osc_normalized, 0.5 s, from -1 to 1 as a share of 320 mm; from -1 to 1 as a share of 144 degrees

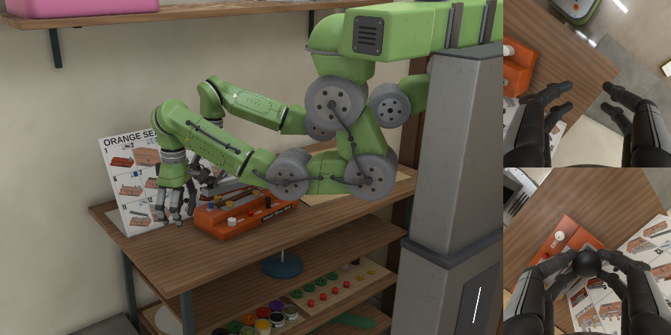R 525 244 161, -2 10 -100, 66 75 6, 28, tips 19 -22 146, 18 22 146, -18 22 146, -18 -23 146. L 394 417 153, 0 0 -100, -57 82 0, 43, tips 19 30 146, 18 -29 147, -18 -30 146, -18 30 147. Base. Camera -572 876 716, 75 -54 -38, -58 -81 -1

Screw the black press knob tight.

[-0.004, -0.003, 0.031, 0.001, -0.006, 0.039, 0.41, 0.001, -0.031, 0.005, -0.002, 0.039, 0.007, -0.002, 0.039, 0.007, -0.002, -0.041, 0.007, 0.000, 0.000, 0.000, 0.000, 0.000, 0.000, 0.31, 0.000, 0.000, 0.000, 0.000, 0.000, 0.000, 0.000, 0.000, 0.000, 0.000, 0.000, 0.000, 0.000, 0.000, 0.000]
